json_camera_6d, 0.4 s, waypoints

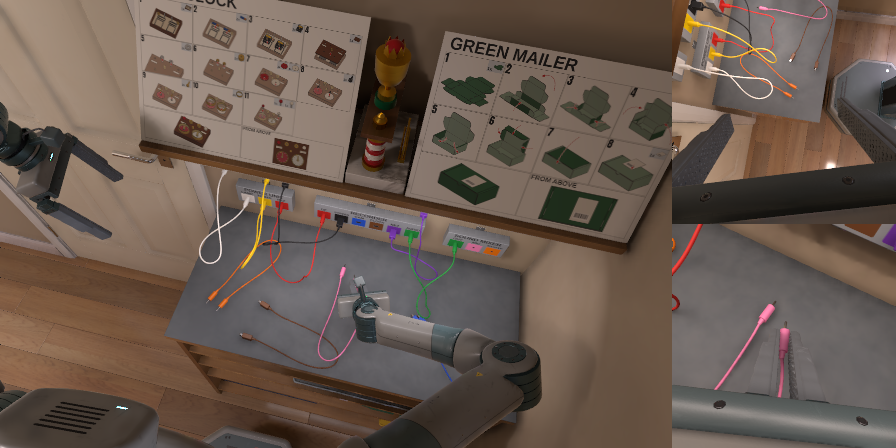R 57 172 1340, -9 -23 97, 99 -9 7, 11. L -453 -41 937, 39 45 80, 7 85 -52, 128. Base. Camera 1285, 4 -52 -85
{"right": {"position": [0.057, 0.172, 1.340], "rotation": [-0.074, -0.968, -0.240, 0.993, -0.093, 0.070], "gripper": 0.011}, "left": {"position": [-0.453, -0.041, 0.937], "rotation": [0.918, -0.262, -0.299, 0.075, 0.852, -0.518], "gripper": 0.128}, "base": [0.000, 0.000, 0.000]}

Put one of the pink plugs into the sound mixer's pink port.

{"right": {"position": [0.116, 0.220, 1.269], "rotation": [-0.109, -0.961, -0.253, 0.992, -0.088, -0.093], "gripper": 0.000}, "left": {"position": [-0.453, -0.040, 0.937], "rotation": [0.917, -0.263, -0.299, 0.075, 0.852, -0.517], "gripper": 0.128}, "base": [0.000, 0.000, 0.000]}
